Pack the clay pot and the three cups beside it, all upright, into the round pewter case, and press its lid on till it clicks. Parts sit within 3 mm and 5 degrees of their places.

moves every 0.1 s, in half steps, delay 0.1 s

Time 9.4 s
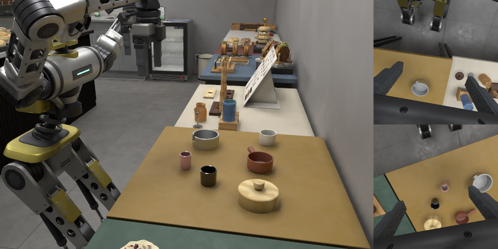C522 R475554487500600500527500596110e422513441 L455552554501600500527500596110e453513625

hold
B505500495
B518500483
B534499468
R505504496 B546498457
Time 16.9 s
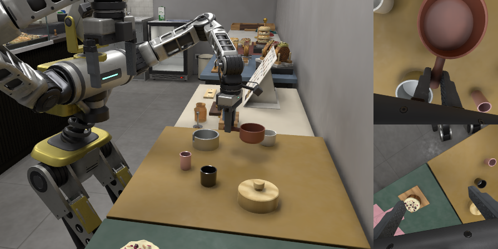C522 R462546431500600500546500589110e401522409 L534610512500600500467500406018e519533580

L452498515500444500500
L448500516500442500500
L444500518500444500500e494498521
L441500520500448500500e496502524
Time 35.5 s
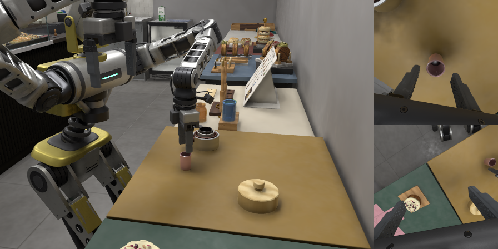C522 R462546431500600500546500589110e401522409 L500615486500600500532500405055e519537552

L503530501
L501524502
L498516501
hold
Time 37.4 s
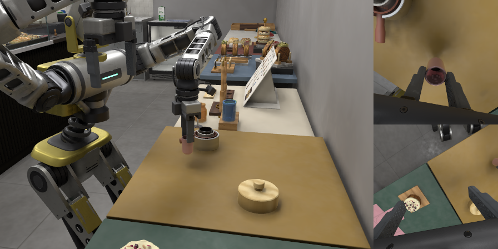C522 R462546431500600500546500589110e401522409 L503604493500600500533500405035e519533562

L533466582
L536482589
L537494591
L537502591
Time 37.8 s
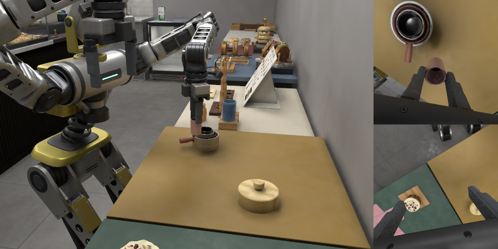C522 R462546431500600500546500589110e401522409 L511599512500600499533499405035e518533583

L536504583
L530508570
L520510550
L512510530
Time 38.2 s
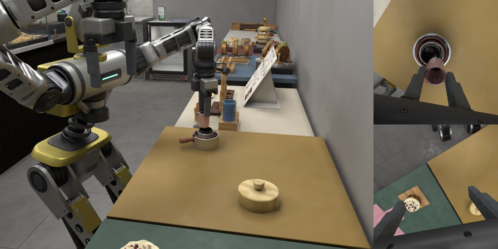C522 R462546431500600500546500589110e401522409 L517601527500600500532500405035e515538599

L507506514
hold
hold
hold
L500510500
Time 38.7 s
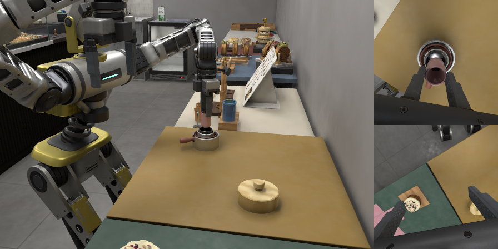C522 R462546431500600500546500589110e401522409 L518602529500600500533500405035e515539601

L500520500
L500532500e504504494
L502540499
L500542500
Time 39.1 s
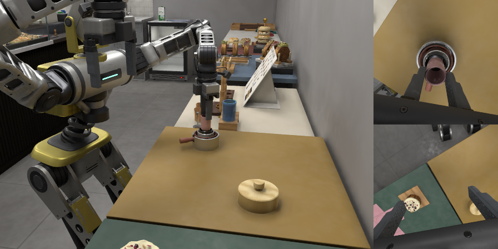C522 R462546431500600500546500589110e401522409 L518607529500600500532500405035e515541600

L500542500
L500532500
L500520500500502500514
L500508500
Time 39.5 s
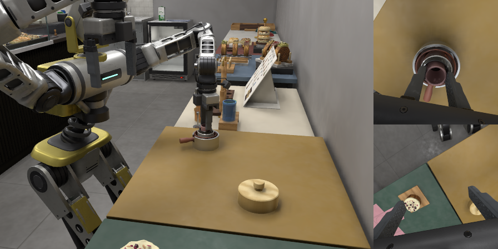C522 R462546431500600500546500589110e401522409 L518615529500600500532500405035e517544599

L500502500
hold
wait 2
L501482497
L504466489500502500506
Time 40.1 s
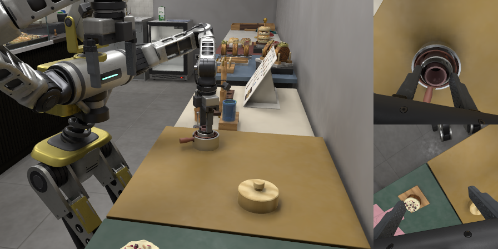C522 R462546431500600500546500589110e401522409 L518615529500600500532500405049e517543599

L515462462501508497500
L525466432501518493500
L531476414502526490500
L534486406504530489500e516480401
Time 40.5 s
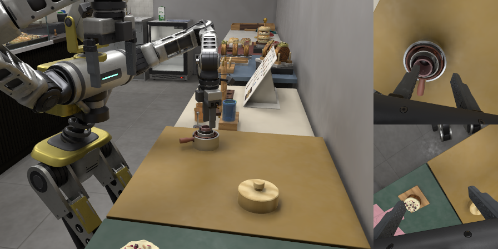C522 R462546431500600500546500589110e401522409 L522608519504600501522500403055e520539587

L536494400501534488500e510486402
L536498400499536485500
L536500400498538483500
L538500399497540484500
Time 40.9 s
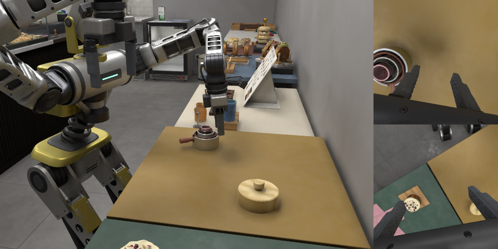C522 R462546431500600500546500589110e401522409 L530606497514599500497500400055e521537565

L540500399497540484500
L538500399495540485500
L537500398493540486500
L539500397493538486500
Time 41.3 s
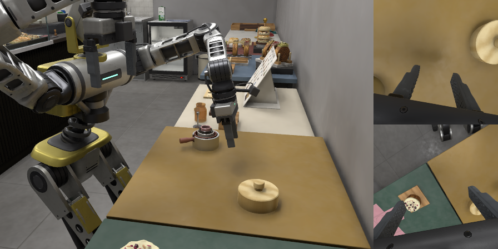C522 R462546431500600500546500589110e401522409 L538606475523597492467500406055e519541548

L536500396494536487500
L535502398494532487500
L534506406492526488500
L531510416494522492500
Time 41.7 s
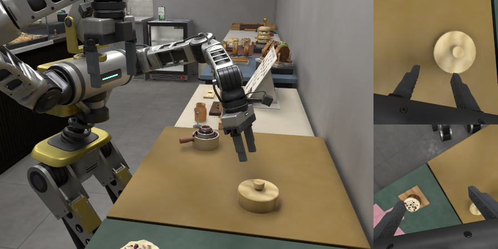C522 R462546431500600500546500589110e401522409 L545606452528594482444501417055e514549531

L523512442496512495500
L513514467496504497500
L509510487
hold
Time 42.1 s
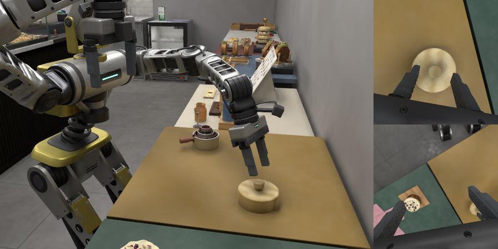C522 R462546431500600500546500589110e401522409 L549609441528593477438500422055e508555521

hold
hold
L502514499500500500492
L502530499
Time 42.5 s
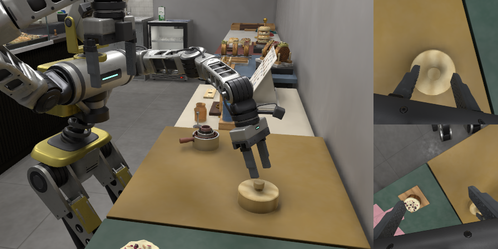C522 R462546431500600500546500589110e401522409 L549610441529593477438500422048e508555521

L500542500
L501544502
L501536502
L500524500
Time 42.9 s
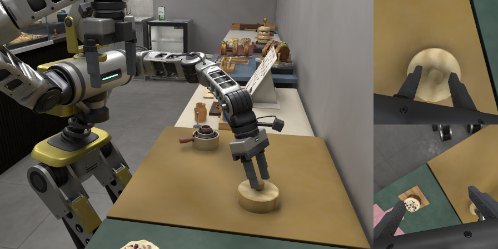C522 R462546431500600500546500589110e401522409 L549619441529593477438500422047e508560521

hold
L500502500
hold
hold
L500500500500500500460
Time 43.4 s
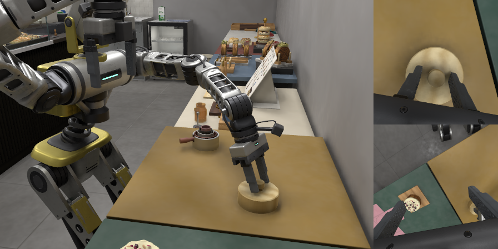C522 R462546431500600500546500589110e401522409 L549620441529593477438500422047e508561521

L500500500500500500460
L500500500500500500464
hold
L500498500
L500482500
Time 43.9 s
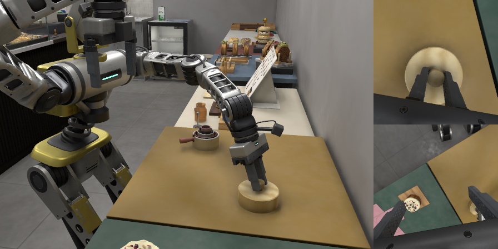C522 R462546431500600500546500589110e401522409 L549620441529593477438500422027e508561521

L499462503500496500500
L497436512500486500500
L493418526500478500500
L484418545500472500500
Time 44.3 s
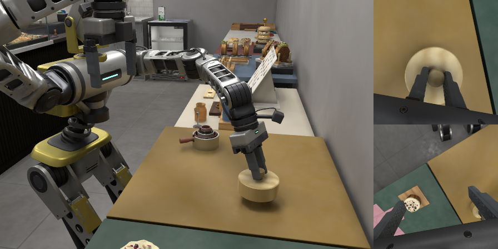C522 R462546431500600500546500589110e401522409 L549608444531593480445500416027e510552524

L480432565500466500500
L475452581502464499500e521432566
L470470590503462501500
L468484595501460502500
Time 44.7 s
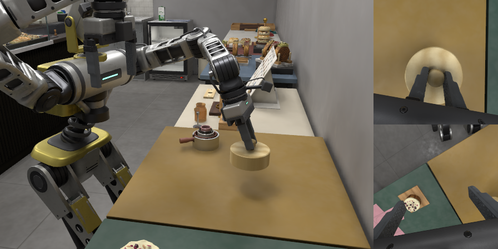C522 R462546431500600500546500589110e401522409 L543596461536593489469500405027e514538538

L468494598501458502500
L468500598501458502500
L466502599501460502500
L466502599503464501500
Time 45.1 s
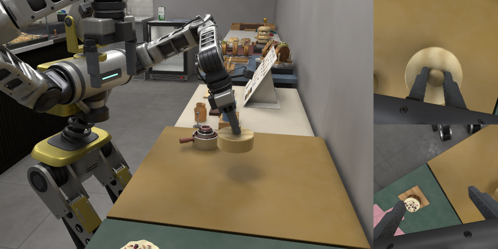C522 R462546431500600500546500589110e401522409 L536595482537593499500499400027e517531553

L467502596503466501500
L469502588501472502500
L472502576501480502500e495484554
L481504556503488501500
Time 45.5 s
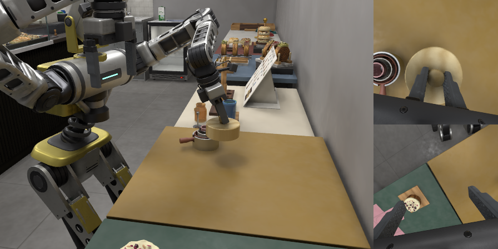C522 R462546431500600500546500589110e401522409 L529595501536593507520500402027e516527567

L488504535
L494502516500498500500
L498500505
hold
